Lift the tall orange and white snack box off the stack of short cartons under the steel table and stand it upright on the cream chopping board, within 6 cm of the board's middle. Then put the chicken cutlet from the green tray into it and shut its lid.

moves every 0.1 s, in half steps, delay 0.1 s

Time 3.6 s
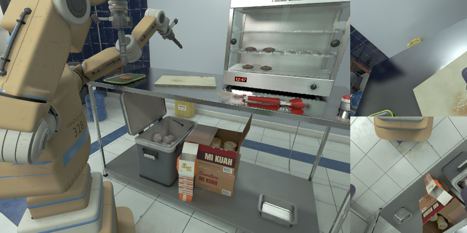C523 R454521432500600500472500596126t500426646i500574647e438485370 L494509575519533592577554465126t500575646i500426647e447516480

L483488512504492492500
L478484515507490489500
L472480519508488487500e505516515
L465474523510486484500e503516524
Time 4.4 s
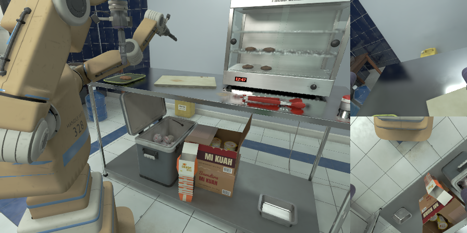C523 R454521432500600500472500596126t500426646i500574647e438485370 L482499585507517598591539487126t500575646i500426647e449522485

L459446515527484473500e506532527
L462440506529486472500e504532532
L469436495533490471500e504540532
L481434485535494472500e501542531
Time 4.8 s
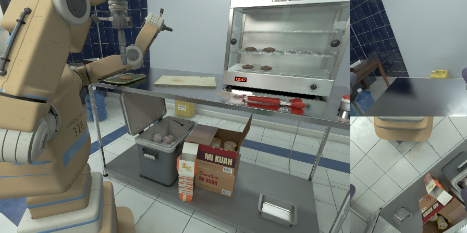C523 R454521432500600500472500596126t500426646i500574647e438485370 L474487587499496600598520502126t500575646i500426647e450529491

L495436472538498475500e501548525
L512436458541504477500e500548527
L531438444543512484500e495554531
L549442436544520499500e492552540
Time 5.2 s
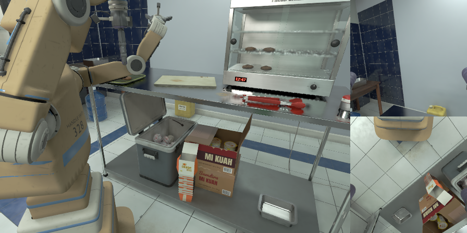C523 R454521432500600500472500596126t500426646i500574647e438486370 L477474579499469595600504502126t500575646i500426647e450538497

L567438427544524520500e482544550
L589448417544522553500e474536558
L603466415545512591500e463520570
L610502417548498625500e452512576
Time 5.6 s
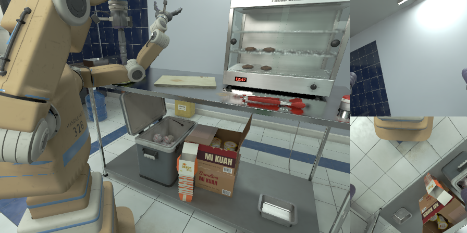C523 R454521432500600500472500596126t500426646i500574647e438485370 L495464563528447581592539494126t500575646i500426647e445545508

L598554438550482646500e444504581
L575606464553468657500e435502581
L542654493553458662500e429500575
L511690507547456657500e429502566
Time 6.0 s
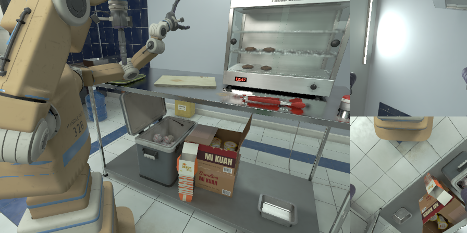C523 R454521432500600500472500596126t500426646i500574647e438485370 L513485555558471576508595530126t500574646i500426647e432545523

L492698496533468620500e439508553
L508670458510494553500e463514528
L538626415486522494500e490516507
L555588388467542460500e505522496
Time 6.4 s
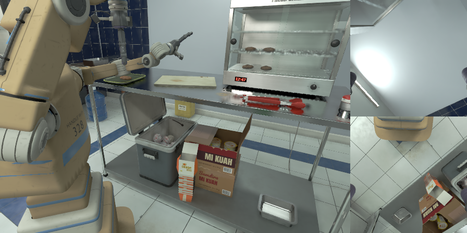C523 R454521432500600500472500596126t500426646i500574647e438485370 L516521549562490578463584539126t500574646i500426647e423545531

L556564378454552447500e514526491
L551558375446554448500e515526487
L542556374441556451500e513520489
L533556377436554457500e511518488
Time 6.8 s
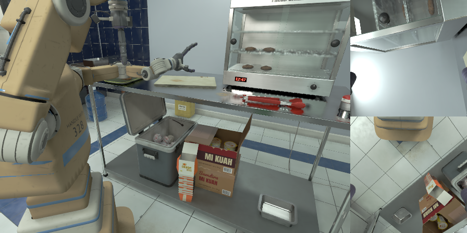C523 R454521432500600500472500596126t500426646i500574647e438485370 L528535524582488555507599511126t500574646i500426647e425548529

L523554380435554466500e512522492
L515556382433552473500e508520491
L504556386433550479500e508514493
L498554392433546486500e510512493
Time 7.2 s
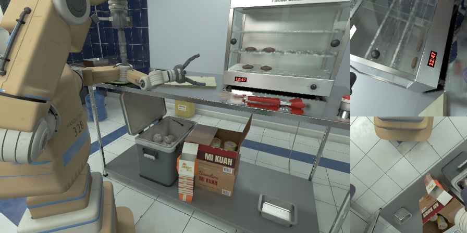C523 R454521432500600500472500596126t500426646i500574647e438485370 L532547499595489528523588459126t500574646i500426647e428551527

L493550404436542491500e508512493
L488548407436540495500e506510494
L483544417441536500500e505508494
L480542422444532503500e503508495
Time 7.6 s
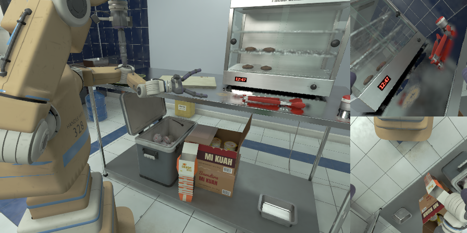C523 R454521432500600500472500596126t500426646i500574647e438485370 L531558480600492505509559420126t500574646i500426647e430553525

L478538431451528505500e505506494
L479536440456526507500e503506497
L479530448459522509500e501504497
L480524456465518509500e503504497
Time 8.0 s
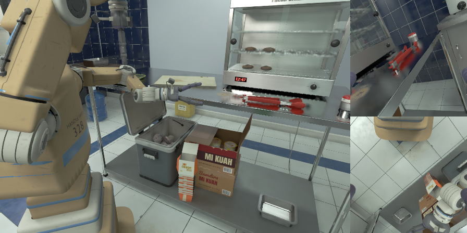C523 R454521432500600500472500596126t500426646i500574647e438485370 L527566467599495489491529405126t500574646i500426647e431554524

L482520462471516507500e503502497
L484516467477514505500e501502497
L486510477483510505500e503502497
L490506482487506504500e503500497
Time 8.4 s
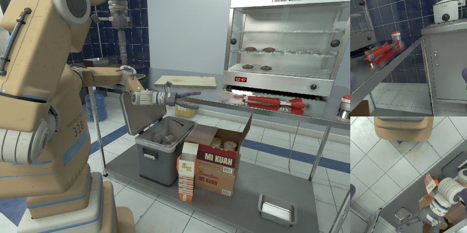C523 R454521432500600500472500596126t500426646i500574647e438485370 L524570461598497480481511402126t500574646i500426647e431555524

L495502489
L496498495498502501500
hold
hold
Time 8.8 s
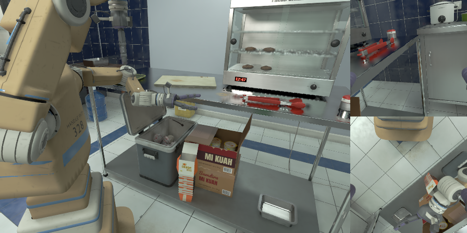C523 R454521432500600500472500596126t500426646i500574647e438485370 L523571460598497479479507402126t500574646i500426647e431555524

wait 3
L499496498
L501498497
hold
hold
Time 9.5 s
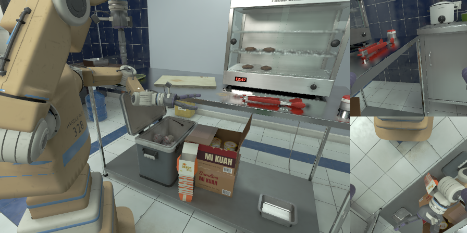C523 R454521432500600500472500596126t500426646i500574647e438485370 L523571460598497479479507402126t500574646i500426647e431555523

hold
Le498508501
L497496497e487534506
Le479556507
Le476566503
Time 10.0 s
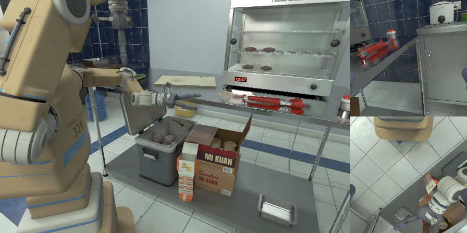C523 R454521432500600500472500596126t500426646i500574647e438485370 L523571459598498479479507402126t500574646i500426647e429561524

Le475568500
Le475568495
Le476566489
Le478566482
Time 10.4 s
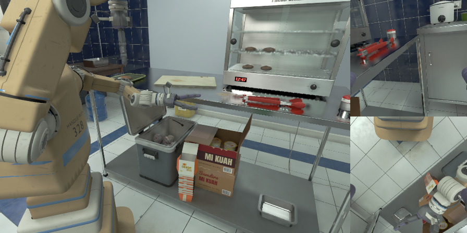C523 R454521432500600500472500596126t500426646i500574647e438485370 L523571460598498479479507402126t500574646i500426647e424574523

Le478568477
Le479566473
Le479564467
L499496496e479564459
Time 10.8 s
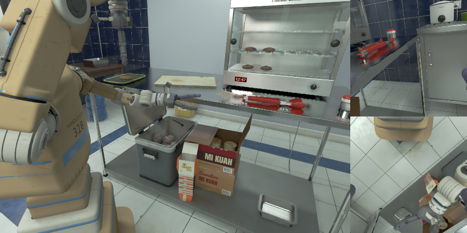C523 R454521432500600500472500596126t500426646i500574647e438485370 L523571460598498479479507402126t500574646i500426647e420588518

Le481564452
Le484552457
hold
L497496499
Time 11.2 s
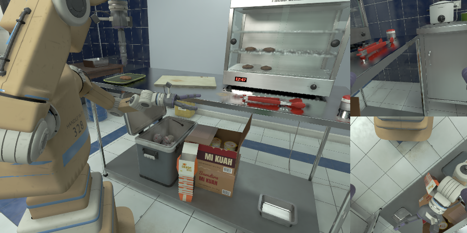C523 R454521431500600500472500596126t500426646i500574647e438485370 L523571460598498479479507403126t500574646i500426647e417598510

hold
hold
hold
R497502497 L499500498e500510492
R499508496e496510501 L499508498e497526484
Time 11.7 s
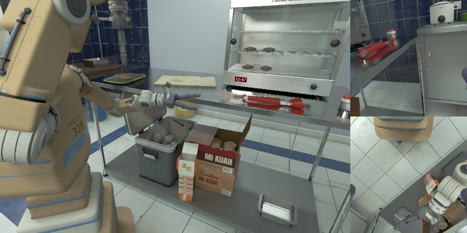C523 R454521432500600500472500596126t500426646i500574647e438485370 L523571460598497479479507402126t500574646i500426647e416598510

R499518498e496520501 L499520498e498540480
R499528498e505532503 L499530496e498550480
R499538498e516542503 L499536498e500558479
R501546496e520548502 L499546498501500502500e497566478
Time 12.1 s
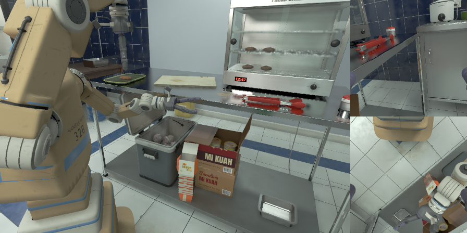C523 R454528432500600500472500596126t500426646i500574647e438491370 L523577460598498479479507403126t500574646i500426647e415608506

R501552497501500502500e521550502 L499552498e495568477
R502550499e521550506 L499550498e496564480
R506552500499500503500e521552508 L499546498e497560484
R508552500497500505500e522552510 L499544498e500556487
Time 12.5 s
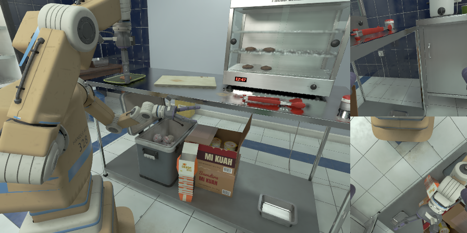C523 R455539432499600500472500596126t500426646i500574647e442501370 L524589460598498479479507403126t500574646i500426647e415622502

R511554501e524552509 L499542498e500556487
R511548501499500504500e521550508 L499536496e503552491
R511550501499500504500e523550507 L497538497e501552491
R511550501500500506500e524552509 L497540499e503552491
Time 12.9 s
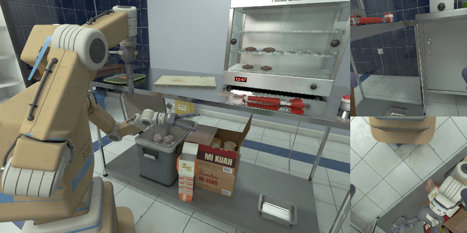C523 R457550433495600498472500596126t500426646i500574647e446511372 L524598460598499479479507402126t500574646i500426647e415633499

R513552500498500507500e524552509 L499540498e503552491
R513552500e524554509 L499538498e503550491
R513552500499500504500e524554509 L499538498e504550492
R513552500499500504500e524554509 L499540498500500500500e503552491
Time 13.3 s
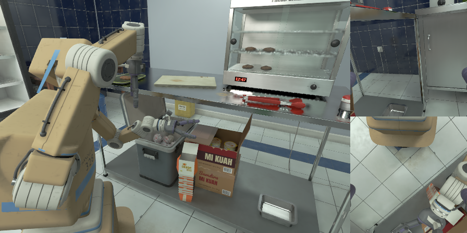C523 R460562434491600497472500596126t500426646i500574647e450521373 L524607460598498479479507402126t500574646i500426647e415644498

R513556502498500507500e526556509 L499542496e503554489
R513552502e526556511 L497538499e503552491
R513552500499500504500e526554509 L497536499e504550492
R513552500500500506500e526554509 L499538498e506550492
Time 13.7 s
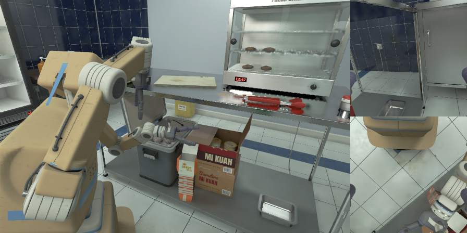C523 R463573434487599496472500596126t500426646i500574647e455532374 L523616460598499479479507402126t500574646i500426647e416655496

R513556502498500507500e528558510 L499540498e503552491
R513558502498500507500e528558510 L499542498e503552489
R513558502498500507500e526558511 L497540499e503552491
R515556502498500507500e528558510 L497538499e505552490
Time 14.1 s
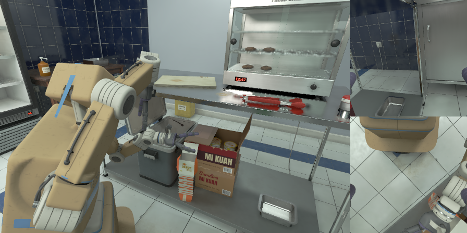C523 R466586435482598495472500596126t500426646i500574647e460544376 L524625460598499479479507402126t500574646i500426647e416666494

R513556502498500507500e528558510 L499536496e505550490
R513556500498500507500e528558510 L499536496e505550488
R511546501499500504500e526554509 L497528499e510548491
R508536500499500504500e521552508 L497520499499500498500e512544492
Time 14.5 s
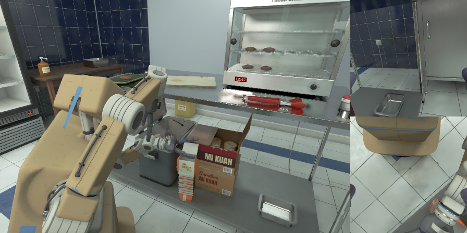C523 R469597436477597493472500596126t500426646i500574647e464555377 L523633460598499479479507402126t500574646i500426647e417676491

R504522499e515536508 L499510498e510528493
L499500498e504512492
Le499502496
R499500498
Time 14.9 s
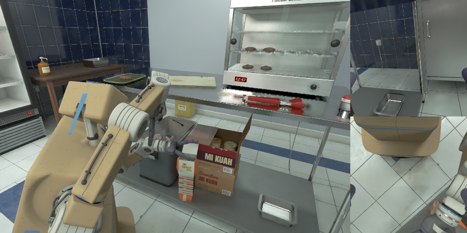C523 R470600436476597493472500596126t500426646i500574647e466558378 L523634460598497479479507402126t500574646i500426647e419680490

hold
hold
R510508505515496514500 L488516523501500504500t500495500i500505500
R524520516528494529500e552516471 L476536550502500506500t500490500
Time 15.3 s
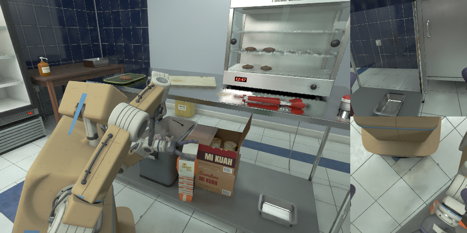C523 R470601437473596496471496596126t500426646i500574647e468559377 L522635461598498479479507402126t500573646i500427647e417680492

R537536526542494541500e572526461 L468552571501502510500t500495500i500505500
R543546537553496542500e584542455 L465556582502502512500t500497500i500504500
R553564550561504540500e592558452 L463562589502502514500t500499500i500504500
R558578559562514531500 L461562590502502512500t500498500i500503500
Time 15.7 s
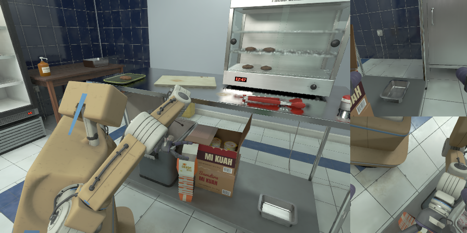C523 R478610446446580525476457587126t500425646i500574647e483566368 L515648478597506478478506403115t500566646i500434647e403676510

R561596561557522516500 L460560592500502515500t500498501i500506501
R560604557547528502500 L461560590501500516500t500486502i500522502
R557616547536530489500 L460558594502500518500t500496501i500506501
R551622534524530478500e528542489 L462554594502502520500t500503499i500494499
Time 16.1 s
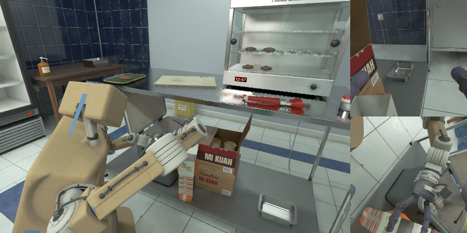C523 R491631459450564558491429570126t500425646i500574647e494578364 L507661497596517477476504403092t500557648i500448649e387666523

R546626519515528466500e525540492 L462550594503502522500
R542630506505524456500e520540498 L462546592503502524500i500492498
R537632491496520447500e513536508 L466540580503502524500t500501499
R533626477489514438500e508530512 L473528561502502518500
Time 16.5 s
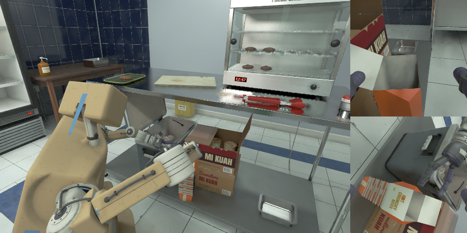C523 R500658462478570568482428567126t500425646i500574647e499586363 L499671515591533476474501404111t500564647i500437647e380654532

R529614466485506431500e503528522 L484516534502500512500
R525592459481498426500e498524528
R518566459481492426500e489510537
R515546460481488426500e490514537 L499498498500500500500
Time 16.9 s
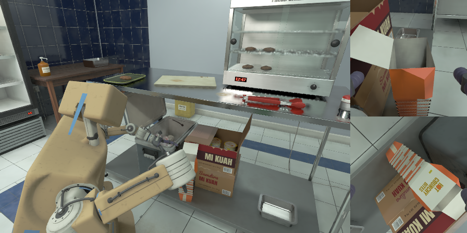C523 R507679454515578561451453573126t500425646i500574647e499590367 L497674520589538476474500404111t500564646i500436647e379651534

R510522465482486430500e491516532
R506508471482482435500e493520530
R504500478484482442500e496524526 L499496498
R503498482488486454500e502530518
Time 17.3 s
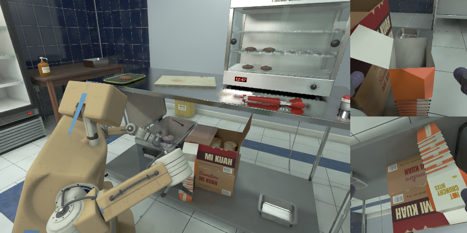C523 R510682448543571556428489569126t500425646i500574647e497593372 L497674520589537475474500404111t500564646i500436647e379651534

R501498491494492473500
R499498496499498490500
R499498498
hold
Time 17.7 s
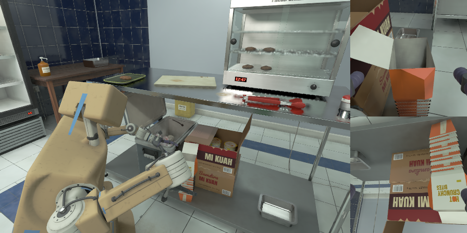C523 R510683447549567555425500567126t500425646i500574647e497596373 L497674520589538475474500404111t500564646i500436647e379651534

hold
hold
R499496498
R497494499
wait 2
R499498498
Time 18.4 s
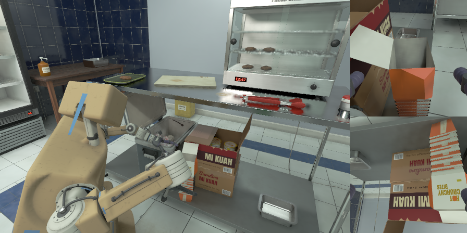C523 R510682447549567555425500567126t500425646i500574647e497595373 L497674520589538475474500404111t500564646i500436647e379651534

hold
R501508504503502501500 L506506494502500506500
R507526515508504504500 L523520486505500515500
R511548528514506506500e518574492 L540536481507498523500
R514564538519508509500e518594490 L552546478508498525500
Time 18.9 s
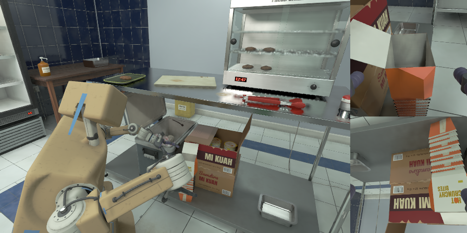C523 R512688450549566557427495568126t500425646i500574647e499603373 L502679518586546477474500403112t500564646i500436647e387651535

R517574541523508512500e511608488 L557548476507498521500
R518576543523508512500e501610489 L557544480504500513500
R518576543524508511500e491614490 L553538483502500508500
R516574543524508511500e478614496 L550536484502500506500
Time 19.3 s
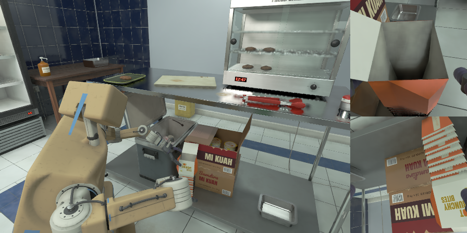C523 R515704460547561564433478571126t500425646i500574647e499625372 L514689514580556478474500403112t500564646i500436647e403656532

R515566535521508508500e470602499 L536524487
R511550528517506507500e467582502 L517508493501498502500
R506534519512504505500e471558503
R502514508
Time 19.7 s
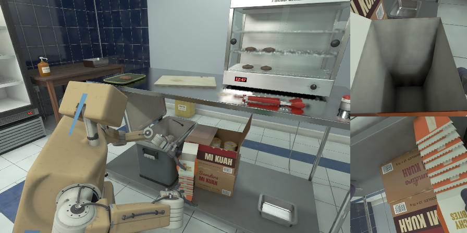C523 R518716466547556568438466571126t500425646i500574647e493641372 L519693513579557479475500403112t500564646i500436647e408658529

hold
hold
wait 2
L499496503
hold
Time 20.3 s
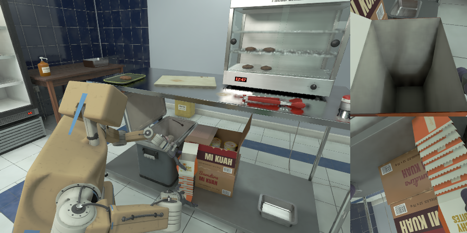C523 R518716466547556568438466571126t500425646i500574647e493642372 L519693513579557479475500403112t500564646i500436647e408658529

hold
hold
Lt500487500i500512500
hold
Li500512500
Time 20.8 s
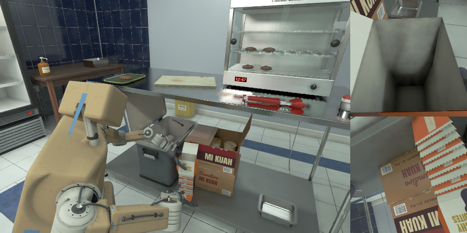C523 R518716466547556568438466571126t500425646i500574647e493642372 L519693513579557479475500403098t500557646i500442647e408658529

Lt500496500i500510500
Lt500497500i500505500
Lt500501500i500501500
Lt500501501i500509500
